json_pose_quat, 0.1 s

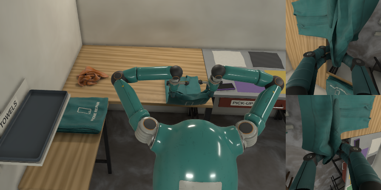R 444 -117 1049, 40 0 -92, 92 0 40, 0, tips 0 -9 146, 12 5 147, -12 5 147. L 455 96 1030, 42 0 -91, -91 -1 -42, 3, tips 0 11 146, 12 -9 147, -12 -8 147. Base. Camera -856 212 2074, 77 4 -63, 5 -100 0
{"right": {"position": [0.444, -0.117, 1.049], "rotation": [0.144, 0.691, 0.693, 0.146], "gripper": 0.000, "thumb": [0.000, -0.009, 0.146], "index": [0.012, 0.005, 0.147], "middle": [-0.012, 0.005, 0.147]}, "left": {"position": [0.455, 0.096, 1.030], "rotation": [0.149, -0.693, 0.689, -0.151], "gripper": 0.003, "thumb": [0.000, 0.011, 0.146], "index": [0.012, -0.009, 0.147], "middle": [-0.012, -0.008, 0.147]}, "base": [0.000, 0.000, 0.000]}

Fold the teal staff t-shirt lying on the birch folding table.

{"right": {"position": [0.438, -0.117, 1.061], "rotation": [0.139, 0.692, 0.695, 0.138], "thumb": [0.000, 0.019, 0.130], "index": [0.012, -0.015, 0.136], "middle": [-0.012, -0.017, 0.135]}, "left": {"position": [0.450, 0.096, 1.043], "rotation": [0.146, -0.693, 0.690, -0.146], "gripper": 0.000, "thumb": [0.000, -0.014, 0.131], "index": [0.012, 0.013, 0.136], "middle": [-0.012, 0.014, 0.136]}}
